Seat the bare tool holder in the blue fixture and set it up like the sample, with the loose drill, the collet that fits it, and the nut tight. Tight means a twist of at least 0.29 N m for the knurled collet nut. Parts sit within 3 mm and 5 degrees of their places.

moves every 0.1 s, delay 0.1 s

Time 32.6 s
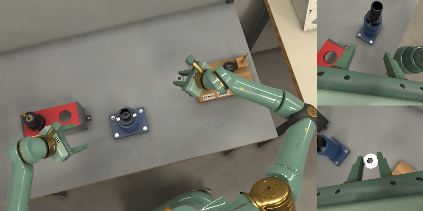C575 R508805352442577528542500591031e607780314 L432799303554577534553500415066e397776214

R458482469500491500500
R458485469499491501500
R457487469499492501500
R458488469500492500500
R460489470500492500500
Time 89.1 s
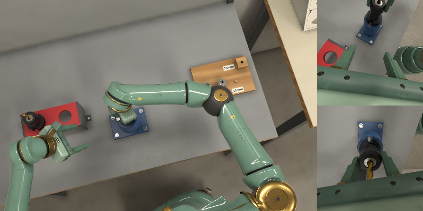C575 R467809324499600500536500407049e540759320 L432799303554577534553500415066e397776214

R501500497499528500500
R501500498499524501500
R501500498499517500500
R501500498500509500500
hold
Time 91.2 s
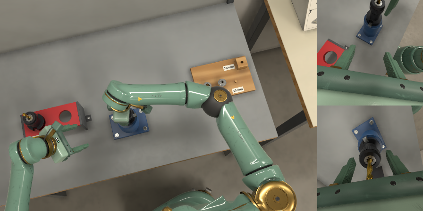C575 R467806324499600499497499400070e540758320 L432799303554577534553500415066e397776214

R513465504499497506500
R522479508498494510500
R527491510497492513500
R529497510497492514500
R529499509497492514500
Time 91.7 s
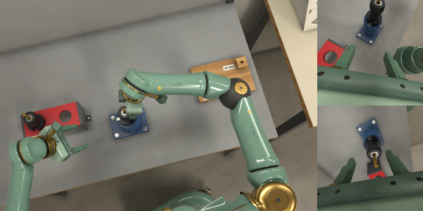C575 R476792327484599497505498400070e554755326 L432799303554577534553500415066e397776214

R528499510497492514500
R528498510497492514500
R529498510497492514500
R528498509497492514500
R527498508497492513500
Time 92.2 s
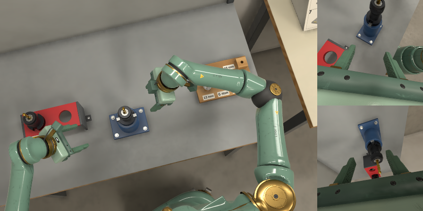C575 R491791333460591488521497402070e580765326 L432799303554577534553500415066e397776214

R523498507497494511500
R517498505498496508500
R510499503499497505500
hold
hold
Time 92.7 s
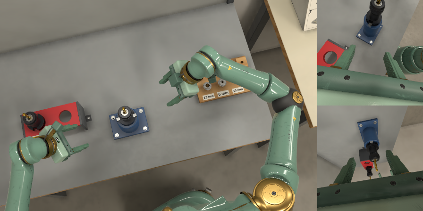C575 R502790336445581480532498405070e595770322 L432799303554577534553500415066e397776214

hold
hold
hold
hold
hold
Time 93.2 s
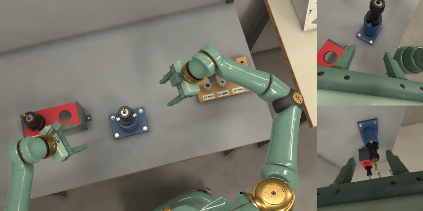C575 R502790336445581480532498405070e595770322 L432799303554577534553500415066e397776214

hold
hold
hold
hold
hold
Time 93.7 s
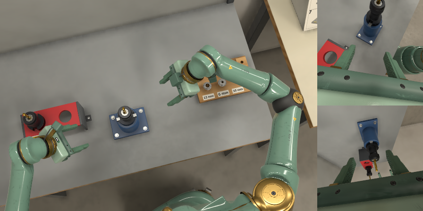C575 R502790336445581480532498405070e595770322 L432799303554577534553500415066e397776214

done
